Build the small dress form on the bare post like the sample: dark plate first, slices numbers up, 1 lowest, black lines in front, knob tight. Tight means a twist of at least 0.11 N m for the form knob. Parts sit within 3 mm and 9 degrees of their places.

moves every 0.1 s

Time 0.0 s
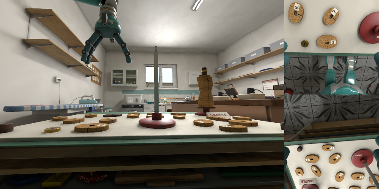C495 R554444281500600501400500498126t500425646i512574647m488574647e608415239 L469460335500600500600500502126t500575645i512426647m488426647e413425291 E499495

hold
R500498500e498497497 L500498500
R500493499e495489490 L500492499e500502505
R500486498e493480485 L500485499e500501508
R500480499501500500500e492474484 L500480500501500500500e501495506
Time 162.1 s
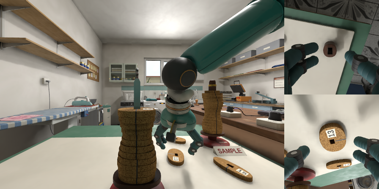C500 R527539330512589544410491544067t500457645i512541646m488541646e581446293 L396539282501600500402501482040t500529646i512472646m488472646e363453221 E499500

L499502500500500500500
L500500500
hold
R501504504
R503511512
R504517516
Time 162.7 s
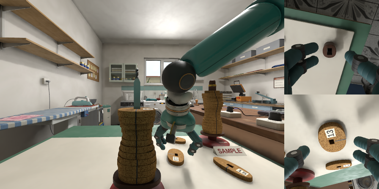C500 R528542333512589544410491544067t500457645i512541646m488541646e581448294 L396539282501600500402501482040t500529646i512472646m488472646e363453221 E499500

R503519515
R501518510
R501513504
R500508501
hold
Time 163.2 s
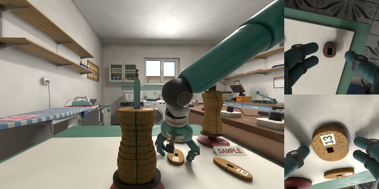C500 R529549338513589544411491544067t500457645i512541646m488541646e579454296 L396539282501600500402501483040t500529646i512472646m488472646e363453221 E499500

R500502500 L500500500
hold
Rt500509500i500492500m500492500
Rt500512500i500488500m500488500
Rt500512500i500488500m500488500
Rt500512500i500495500m500495500
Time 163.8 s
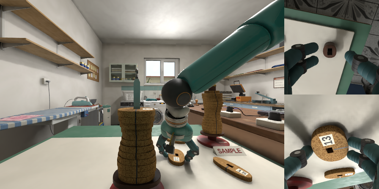C500 R529549337513589544410492544052t500463646i512532647m488531647e579454296 L396539282501600500402501483040t500529646i512472646m488472646e363453221 E499500

Rt500501500i500499500
Rt500504499i500498499m500499499
Rt500507498i500494499m500496499
Rt500510498i500493499m500495499
hold
Rt500510499i500493499m500495499
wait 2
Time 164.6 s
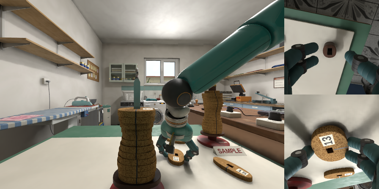C500 R529549338513589544410491544048t500465645i512531646m488528646e579454296 L396539282501600500402501483040t500529646i512472646m488472646e363453221 E499500

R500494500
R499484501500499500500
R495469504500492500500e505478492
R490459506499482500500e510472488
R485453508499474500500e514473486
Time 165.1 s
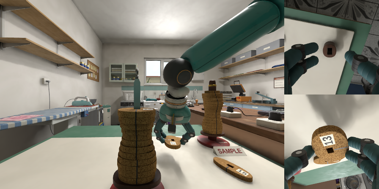C500 R526537339507589545405491531048t500465645i512531646m488529646e582446292 L396539282501600500402501482040t500529646i512472646m488472646e363453221 E499500

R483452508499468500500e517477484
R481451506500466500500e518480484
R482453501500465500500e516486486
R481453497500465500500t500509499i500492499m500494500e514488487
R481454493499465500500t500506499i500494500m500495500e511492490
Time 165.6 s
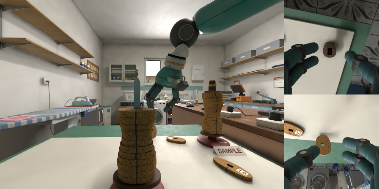C500 R514508340476589539407492463032t500475644i512524645m488523645e591436284 L396539282501600500402501482040t500529646i512472646m488472646e363453221 E499500

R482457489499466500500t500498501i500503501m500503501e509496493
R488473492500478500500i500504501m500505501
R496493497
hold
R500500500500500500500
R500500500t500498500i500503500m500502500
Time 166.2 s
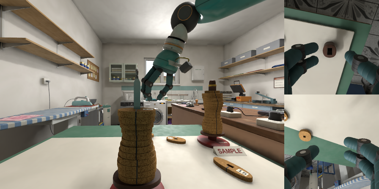C500 R510498337467589532420492441037t500472645i512526646m488527646e593435282 L396539282501600500402501483040t500529646i512472646m488472646e363453221 E499500

R500508508501502501500t500489500i500511500m500511500
R501521521503505503500t500485500i500515500m500515500
R501533533505508505500
R501539540507510506500e492520514
R501542543508511506500e487521515
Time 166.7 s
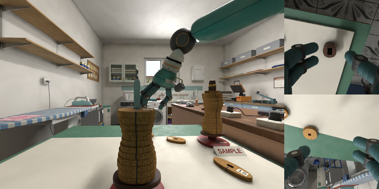C500 R511511350466585541414490449066t500458645i512541646m488541646e591442287 L396539282501600500402501483040t500529646i512472646m488472646e363453221 E499500

R501543545509511506500
R501544545509511505500
R501541545509511505500
R500539539508510504500
R500531532507508504500
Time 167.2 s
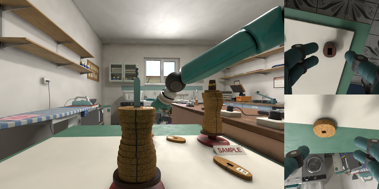C500 R512533375469574559407488466068t500457645i512542646m488542646e581459296 L396538282501600500402501483040t500529646i512472646m488472646e363453220 E499500

R500518520505505502500
R500507507503502501500
hold
hold
hold
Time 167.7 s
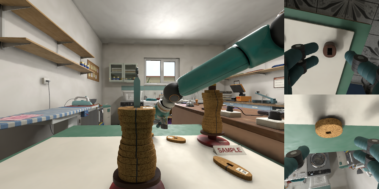C500 R512537380470571564406488470068t500457645i512542646m488542646e580464298 L396538282501600500402501482040t500529646i512472646m488472646e363453220 E499500

hold
hold
R501500501
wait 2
R496506508500501500500
R492513517500502500500
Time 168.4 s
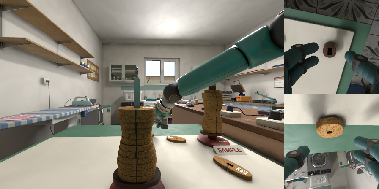C500 R511538381471571564405488470068t500457645i512542646m488542646e578465298 L396538282501600500402501483040t500529646i512472646m488472646e363453221 E499500

R490516521500502499500
R491515519500502499500e474514504
R495514512e482512502
R498512505e491510501
R500514501e496510500
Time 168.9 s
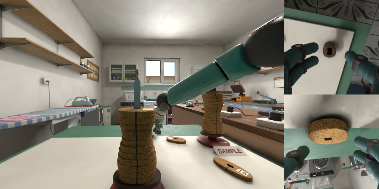C500 R508547389473571565404488473068t500457645i512542646m488542646e568474300 L396539282501600500402501482040t500529646i512472646m488472646e363453221 E499500

R500510501e498507500
R500506500e499504500
hold
hold
Rt500509500i500492500m500492500
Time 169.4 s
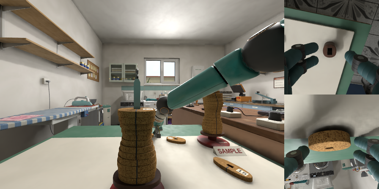C500 R508550389473571565404488473068t500457645i512542646m488542646e567476300 L396539282501600500402501483040t500529646i512472646m488472646e363453221 E499500

Rt500512500i500488500m500488500
R500501500t500512500i500488500m500488500
Rt500501500i500499500m500499500
Rt500503500i500497500m500499500
Rt500507498i500494499m500497499
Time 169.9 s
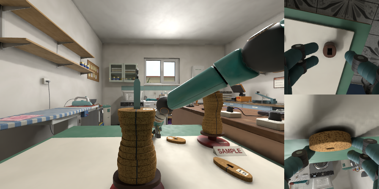C500 R508550389473571565404488473050t500466645i512535647m488532646e567476300 L396539282501600500402501483040t500529646i512472646m488472646e363453221 E499500

Rt500508498i500493499m500495499
Rt500509498i500491499m500494499
Ri500490499
hold
Ri500489498m500498500
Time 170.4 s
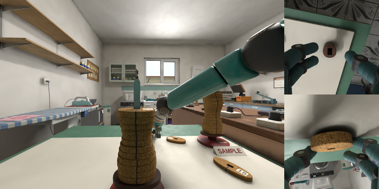C500 R508550389473571565404488473044t500469645i512535647m488525645e567476300 L396539282501600500402501483040t500529646i512472646m488472646e363453221 E499500

R500496500
R500489500
R500483500
R500481500
R500481501500502500500
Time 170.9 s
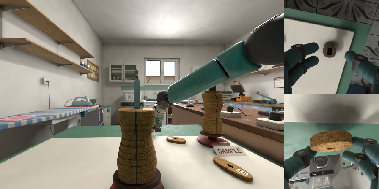C500 R508543389473571565404488473044t500469645i512535647m488524645e568472300 L396539282501600500402501483040t500529646i512472646m488472646e363453221 E499500

R500481501498505500500
R502478501496511498500
R503475500493518497500
R502477495491522498500e477481500
R502482489490523498500
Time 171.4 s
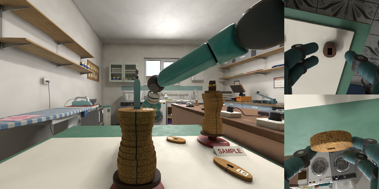C500 R510532388493579561401489503044t500469645i512535647m488524645e563463300 L396539282501600500402501483040t500529646i512472646m488472646e363453221 E499500

R503487484490523499500
R504491481490524500500
R503492480490524500500
R503493478490523501500
R503495476491523503500
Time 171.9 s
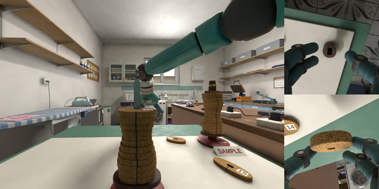C500 R512527376515589542412492547044t500469645i512535647m488524645e554459299 L396539282501600500402501483040t500529646i512472646m488472646e363453221 E499500

R504496475491523504500e494493499
R504497474491523504500
R504498474492523505500
R504499473492523506500
R504500472492523506500
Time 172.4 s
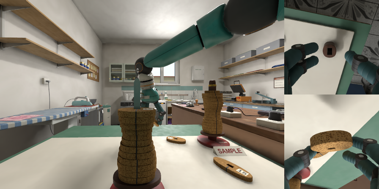C500 R514526361519596519441495581044t500469645i512535647m488524645e555456299 L396539282501600500402501483040t500529646i512472646m488472646e363453221 E499500

R505500471493523507500
R504501470494523508500e520492498
R505502470495523508500e523492497
R505502470495523509500e527493496
R505503470495522510500
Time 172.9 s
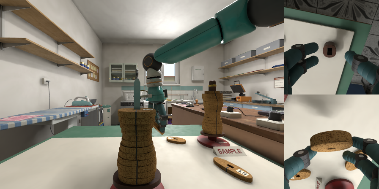C500 R516527344507600503481498598044t500469645i512535647m488524645e566452298 L396539282501600500402502482040t500529646i512472646m488472646e363453221 E499500

R505503472496520511500
R504504479496515515500
R502507490494507521500
R502509497494501524500
R502510500495500525500
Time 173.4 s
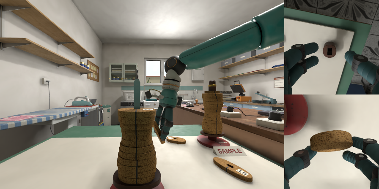C500 R516530336473596495498505600044t500469645i512535647m488524645e586457294 L396539282501600500402502482040t500529646i512472646m488472646e363453221 E499500

R502509500495500525500e533527490
R502509499494500525500e528529490
R501509500494500525500e524532490
R501511500495500525500
R501510500495500525500
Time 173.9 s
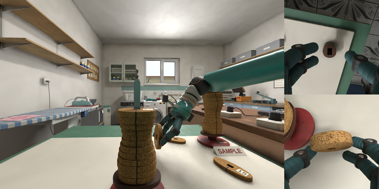C500 R517534336436576487494512599044t500469645i512535647m488524645e601474289 L396539282501600500402501482040t500529646i512472646m488472646e363453221 E499500

R501510499495499526500
R500511500495499524500e506547489
R500511500496500520500e501546490
R500514500497500515500e497539491
R500517499e495529493
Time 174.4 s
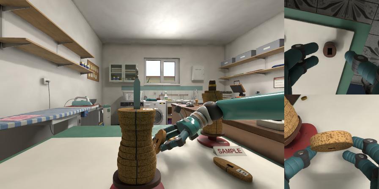C500 R517541336412543482488516598044t500469645i512535647m488524645e604497283 L396539282501600500402501483040t500529646i512472646m488472646e363453221 E499500

R500517499500500502500e495521496
R499513500e496514497
R500509500
L500500500
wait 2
R500501500
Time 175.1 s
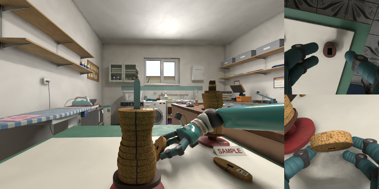C500 R517546336411543482488515598044t500469645i512535647m488524645e602504282 L396539282501600500402501482040t500529646i512472646m488472646e363453221 E499500

R500502500
hold
hold
R500501500
R500502500
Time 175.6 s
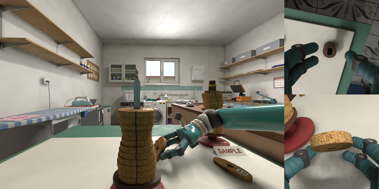C500 R517546336411543482488515598044t500469645i512535647m488524645e602504282 L396539282501600500402501482040t500529646i512472646m488472646e363453221 E499500

hold
hold
Rt500505500i500491499
Rt500502500i500497500
Rt500499500i500501500m500501500
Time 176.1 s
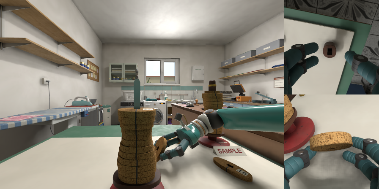C500 R517547336411543482488515598044t500468645i512535647m488524645e602505282 L396539282501600500402501483040t500529646i512472646m488472646e363453221 E499500

Rt500498500i500502500m500502500
Rt500497500i500503500m500504500
Rt500496500i500504500m500505500
Rt500488500i500511500m500517501
Rt500484500i500515500m500522501
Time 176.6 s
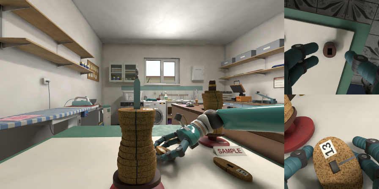C500 R517547336411543482488515598058t500462645i512541647m488532646e602505282 L396539282501600500402501483040t500529646i512472646m488472646e363453221 E499500

Ri500510500
Ri500504500
Rm500507500
Rm500506500
R500499501m500506500
R500492501m500506499
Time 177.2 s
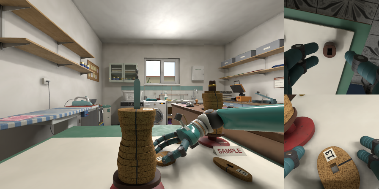C500 R517547336411543482488515598083t500449645i512551647m488549647e602505282 L396539282501600500402501482040t500529646i512472646m488472646e363453221 E499500

R500484500m500505499
R500480500m500499500
R502479501
R510478502
R518478504
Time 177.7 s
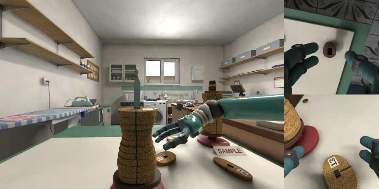C500 R519536337411543482488515598084t500449645i512551647m488551646e605500282 L396539282501600500402501483040t500529646i512472646m488472646e363453221 E499500

R521479504501500496500
R518480504502500490500
R508483502503500481500e505464505
R499487500505500474500e498457510
R495488499506500471500
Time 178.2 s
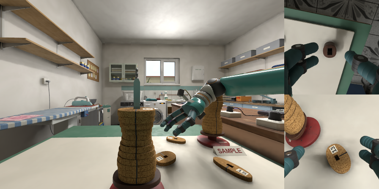C500 R525527338425565485492513599084t500449645i512551647m488551647e608484283 L396539282501600500402501482040t500529646i512472646m488472646e363453221 E499500

R494488499506499470500
R494488499506499470500
R493488500507500470500
R493489500507500470500
R493489499507500471500e463469514
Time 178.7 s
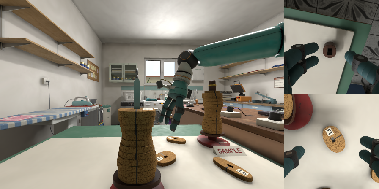C500 R523521337472596494497505600084t500449645i512551647m488551647e595465292 L396539282501600500402501482040t500529646i512472646m488472646e363453221 E499500

R494491499505500475500e464474511
R496493499504500481500
R498496500502500489500
hold
hold
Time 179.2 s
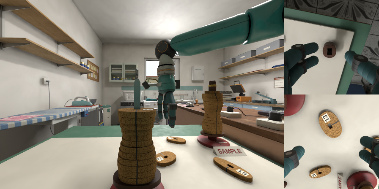C500 R521518337501600500498500600084t500449645i512551647m488551647e582457295 L396539282501600500402501482040t500529646i512472646m488472646e363453221 E499500

R497512499500492501500t500504500i500497500m500496500
R494524497500483501500i500496500m500495500
R492536496500476501500t500504500m500495500
R491541496500473501500i500496500m500495500
R492537496500476500500i500496500m500495500e494518504
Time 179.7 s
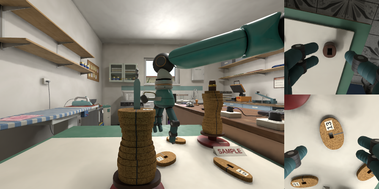C500 R518533336500600500466500594076t500453645i512547647m488545647e581465297 L396539282501600500402501483040t500529646i512472646m488472646e363453221 E499500

R494527496501481500500t500502500i500496500e496510502
R497514498501490500500t500503500i500496500e499506501
Rt500499500i500500499
Rt500503500i500497500m500496500
R500499500t500502500i500499500m500499500
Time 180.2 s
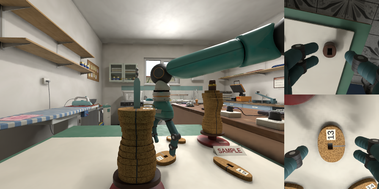C500 R517540335500600501450499587070t500455645i512543646m488541647e580468298 L396539282501600500402501483040t500529646i512472646m488472646e363453221 E499500

R501502500t500504500i500497500m500498500
R504513502t500501500i500500499m500501500
R508523504i500501500
R506524503i500501500
R502517501m500501500
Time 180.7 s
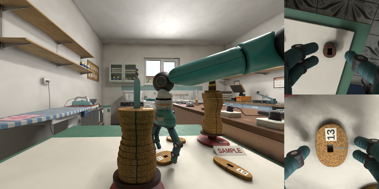C500 R519547336500600501450499587066t500458645i512542646m488541647e580472298 L396539282501600500402501483040t500529646i512472646m488472646e363453221 E499500

R500509500
hold
R500500500
Rt500504500i500496500m500496500
Rt500512500i500488500m500488500
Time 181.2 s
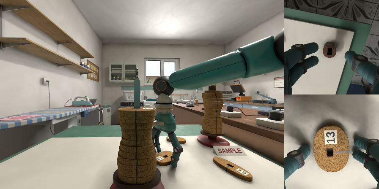C500 R519550336500600501450499587063t500460645i512540646m488539647e580474298 L396539282501600500402501482040t500529646i512472646m488472646e363453221 E499500

Rt500512500i500488500m500488500
Rt500503500i500497500m500498500
Rt500502500i500499500m500498500
Rt500506499i500497500m500495499
Rt500509498i500495499m500493499
Rt500508498
Rt500509498i500493499m500491498
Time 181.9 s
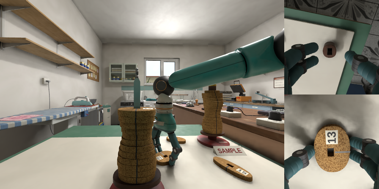C500 R519550336500600501450499587050t500467645i512534647m488534647e580474298 L396539282501600500402501482040t500529646i512472646m488472646e363453221 E499500

hold
hold
R500492500
R500482500499499500500
R500467500499493500500
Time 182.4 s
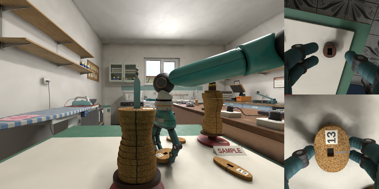C500 R519546336500600501450499586050t500467645i512533646m488533646e581472298 L396539282501600500402501483040t500529646i512472646m488472646e363453221 E499500

R500454500500484500500e503474497
R499445498500475500500e503470496
R498442497499469500500e500471496
R497445495499467499500
R496446493499466500500
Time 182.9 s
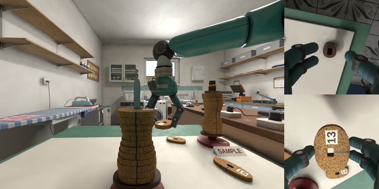C500 R518520335499600501419499559050t500467645i512533646m488533646e582458296 L396539282501600500402501482040t500529646i512472646m488472646e363453221 E499500

R495451490499465500500
R495453489499466499500
R494457487499466499500e494480496
R492460486499466500500e494482496
R491464484499466500500e492484497
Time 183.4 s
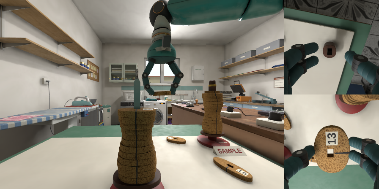C500 R515492328499600500400499491049t500467645i512533646m488533646e580447294 L396539282501600500402501482040t500529646i512472646m488472646e363453221 E499500

R490467481499466500500
R489472479499466500500
R488475477500466500500e493482495
R487478475499466500500e493480492
R487481473499466500500e493481493
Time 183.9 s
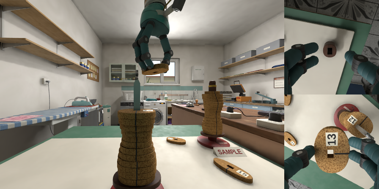C500 R509478317499600500422500437049t500467645i512533647m488533646e576439291 L396540282501600500402501483040t500529646i512472646m488472646e363453221 E499500

R486487472499466500500e492486495
R484487470499465500500e490488496
R483493467499466500500
R483496467499467500500
R485499471499472500500
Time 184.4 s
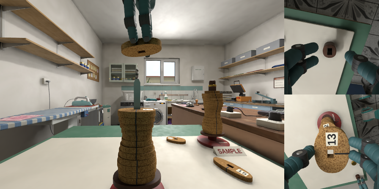C500 R501471300500600500476500403049t500467645i512533647m488533646e570434290 L396539282501600500402501483040t500529646i512472646m488472646e363453221 E499500

R488500477499478500500
R494500487499488500500
hold
R500500500500500501500
hold
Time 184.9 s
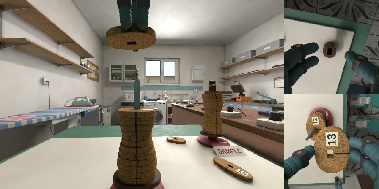C500 R497471292500600499503499400049t500467645i512533647m488533646e568435291 L396539282501600500402501482040t500529646i512472646m488472646e363453221 E499500

hold
R502503513500499500500e505494496
R504507525499498501500e506494496
R504510528499498502500
R504513524
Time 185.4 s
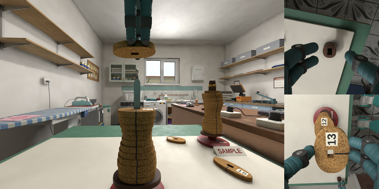C500 R498474300498600498506498400049t500467645i512533647m488533646e570434290 L396539282501600500402501483040t500529646i512472646m488472646e363453221 E499500

R502513515
R501512505
R500513500
R500514500
R500516500
